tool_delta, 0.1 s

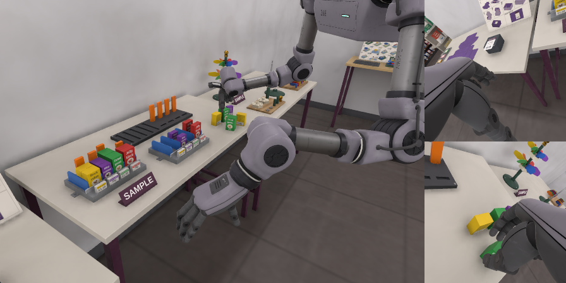R 72 522 1340, 0 100 0, 0 0 100, 32, tips 15 23 124, 23 70 125, 5 70 126, -11 40 66, -27 38 59. L 14 440 440, 0 100 0, 99 0 14, 96, tips 15 12 123, 26 -105 124, 5 -106 125, -16 -106 122, -40 -102 103. Base. Camera 660, 2 47 88, 100 -4 0

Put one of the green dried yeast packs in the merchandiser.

R455530518500499531501t500499500i500500500m500500500r500500499l500500499 L500500500500500500500 B500500500
